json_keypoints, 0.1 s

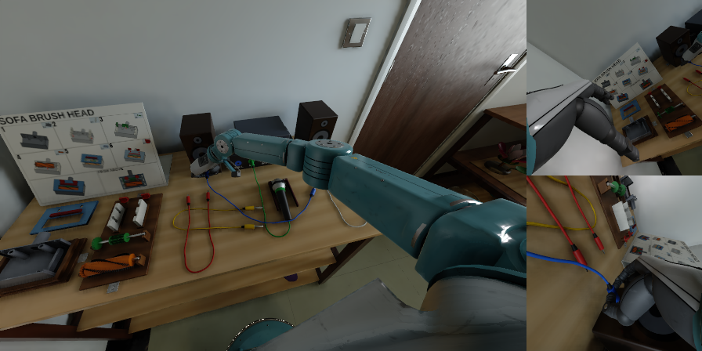R 673 -14 35, 43 -6 -90, 13 99 -1, 3, tips 18 33 107, 18 58 108, 7 44 63. L 418 379 418, 0 0 -100, -100 0 0, 96, tips 15 12 123, 21 -106 124, 4 -106 125. Base. Head -23 47. Camera 162 -31 530, 63 -27 -73, -39 -92 0
{"right": {"points": [621.7, -6.1, 143.7, 671.5, -25.2, 35.6, 674.6, -2.2, 35.4], "thumb": [18.4, 33.1, 106.7], "index": [18.5, 58.2, 108.1], "middle": [6.6, 44.3, 63.4]}, "left": {"points": [417.7, 379.1, 538.2, 360.1, 379.1, 418.1, 476.1, 379.0, 418.4], "thumb": [15.2, 12.0, 123.1], "index": [21.2, -105.6, 124.2], "middle": [4.1, -106.2, 125.3]}, "base": [0.0, 0.0, 0.000], "head": [-0.405, 0.821]}

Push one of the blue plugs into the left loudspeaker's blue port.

{"right": {"points": [630.5, -7.8, 143.7, 680.6, -25.3, 35.6, 683.3, -5.5, 35.5], "thumb": [21.4, 62.1, 86.2], "index": [24.4, 32.2, 87.1], "middle": [6.6, 45.3, 63.4]}, "left": {"points": [417.9, 379.4, 538.1, 360.2, 379.5, 417.9, 476.2, 379.4, 418.2]}, "head": [-0.402, 0.820]}
